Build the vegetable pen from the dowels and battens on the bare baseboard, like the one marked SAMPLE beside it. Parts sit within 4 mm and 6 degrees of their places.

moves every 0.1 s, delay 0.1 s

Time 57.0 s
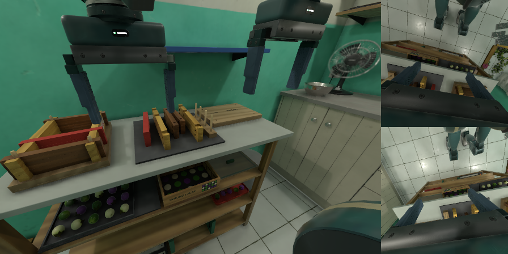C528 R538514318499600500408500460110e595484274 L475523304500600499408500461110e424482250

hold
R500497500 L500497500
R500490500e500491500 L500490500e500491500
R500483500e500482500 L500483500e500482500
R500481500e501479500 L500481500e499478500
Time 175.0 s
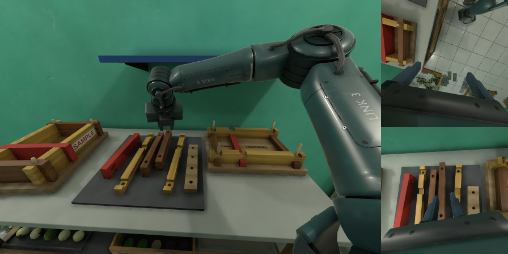C528 R469562364495585552599500511028e544500318 L365523271501600500506500400110e379502205

R470523506500514501500
R482531504501509500500
R492527502501505500500
R497518501
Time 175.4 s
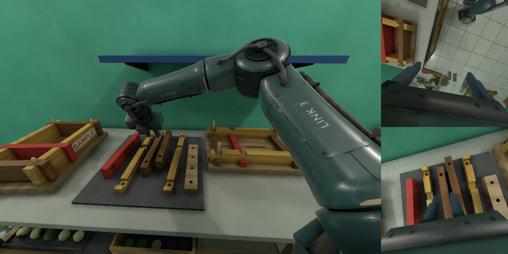C528 R460573365503585553600500495028e529506318 L365523271501600500506500400110e379502205

R500509501
hold
hold
R500500500
hold
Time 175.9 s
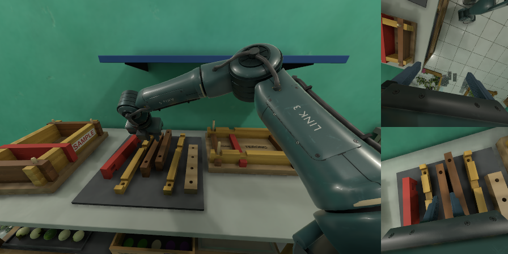C528 R459575365502585553600500495028e529507319 L365523271501600500506500400110e378502205

hold
R500506500
R500513500
R500519500
R500520500
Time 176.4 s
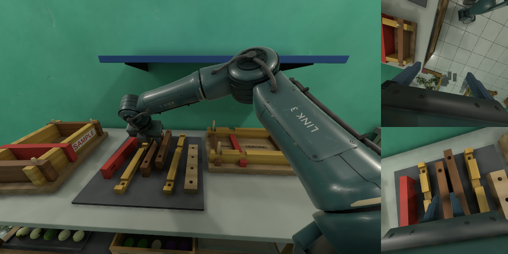C528 R459580365502585553600500495028e528509320 L365523271501600500506500400110e378502205

R500518500
R500513500500500500473
R500507500
hold
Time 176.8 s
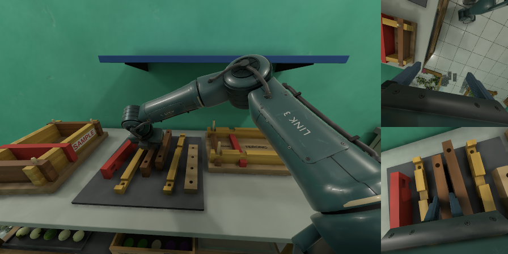C528 R459586365502585553600500495024e527511321 L365523271501600500506500400110e378502205

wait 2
R500497499
R500488499
R500472500
R501459500
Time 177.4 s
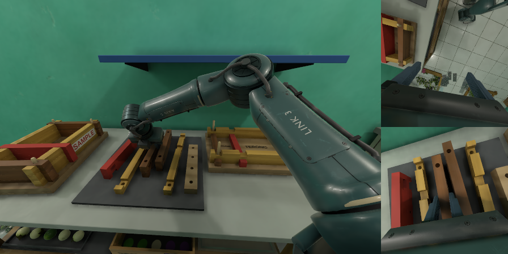C528 R459582365502585553600500495024e528509320 L365523271501600500506500400110e378502205

R504450500
R510447499e514476489
R521455499
R534467499
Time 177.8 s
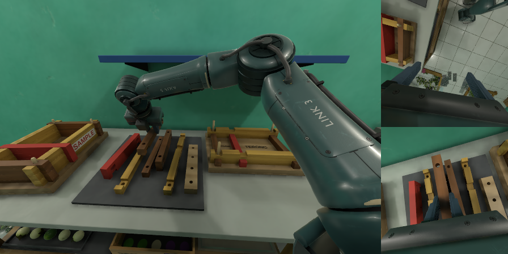C528 R463561365502585553600501495024e535500316 L365523271501600500506500400110e379502205

R548482499
R557492498
R560498498
R561500498e557501491
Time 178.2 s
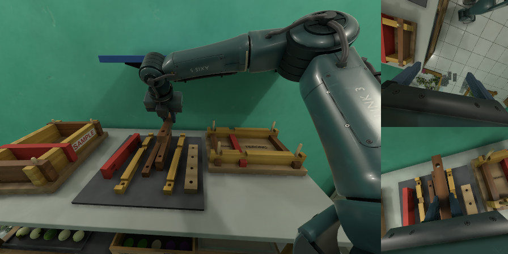C528 R484553364502585553600501495024e559496315 L365523271501600500506500400110e378502205

R561501498e557505488
R561500498e558516489
R561500498e559526489
R561501498500499499500e557534487
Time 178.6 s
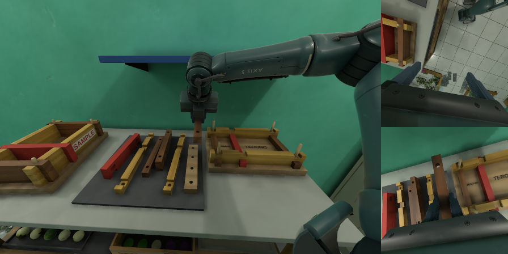C528 R511554364502585553600501495024e585503310 L365523271501600500506500400110e378502205

R561501498e553538483
R561500499e548540479
R561499499e542544478
R561500499
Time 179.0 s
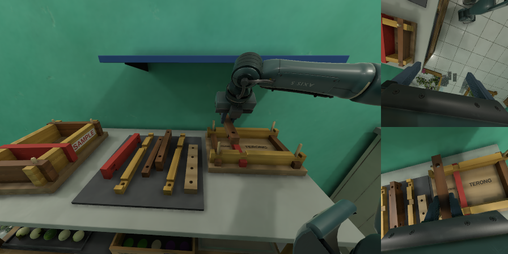C528 R538553363502585553600500496024e607521301 L365523271501600500506500400110e378502205

R561501499
R558500498
R550500499
R539500500
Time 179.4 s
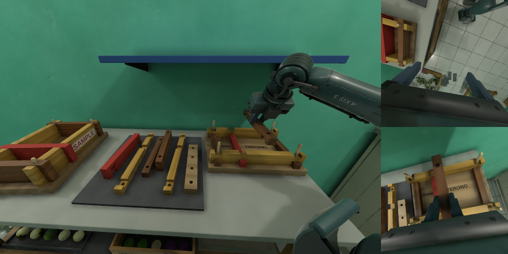C528 R564554362502585553600500496024e618539290 L365523271501600500506500400110e378502205

R524504500
R512506500
R504505500
hold
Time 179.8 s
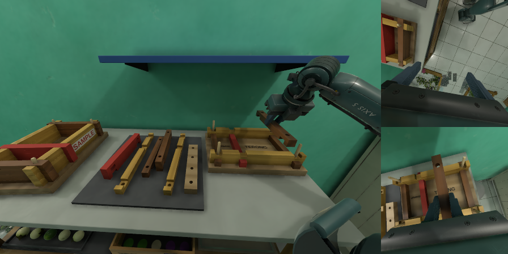C528 R573556362503585553600499495024e619544287 L365523271501600500506500400110e378502205

R500500500
hold
hold
R504501502
R510502505
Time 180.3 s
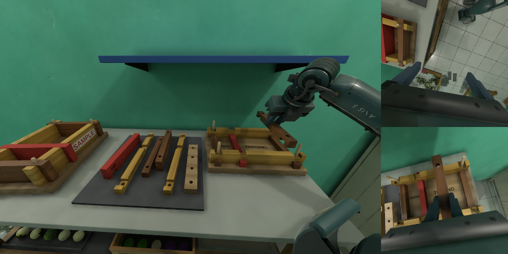C528 R574556362503585553600499495024e620545287 L365523271501600500506500400110e378502205

R519505508
R526507511500499500500
R533509514
R536511516501500500500e501514494
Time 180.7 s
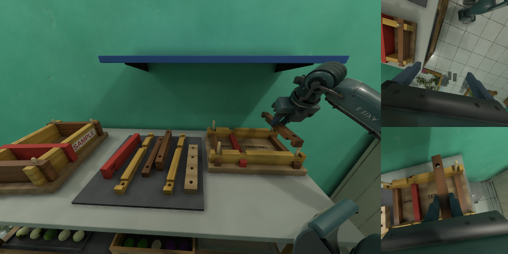C528 R585559367502585553600499496024e621549284 L365523271501600500506500400110e378502205

R530510513
R521509509
R511509505
R504509502500500500500
